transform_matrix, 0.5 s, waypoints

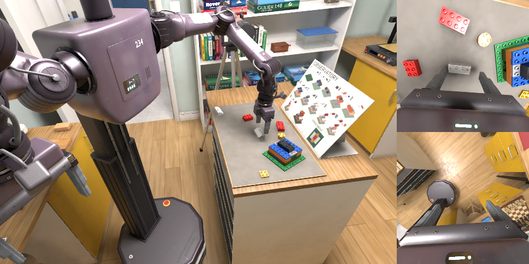R 284 -418 1248, 0 0 -100, 0 -100 0, 110. L 443 408 887, 0 0 -100, 60 -80 0, 80. Base. Camera 595 -483 1557, -39 68 -62, 90 44 -8
right matrix: 1.000 0.001 -0.001 0.284 0.001 -1.000 0.000 -0.418 -0.001 0.000 -1.000 1.248; gripper: 0.110
left matrix: 0.798 0.603 0.001 0.443 0.603 -0.798 -0.005 0.408 -0.002 0.005 -1.000 0.887; gripper: 0.080
base: 0.000 0.000 0.000

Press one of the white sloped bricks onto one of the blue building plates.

right matrix: 1.000 0.001 0.000 0.284 0.001 -1.000 0.000 -0.418 0.000 0.000 -1.000 1.248
left matrix: 0.813 0.582 0.000 0.434 0.582 -0.813 -0.005 0.415 -0.003 0.004 -1.000 0.879
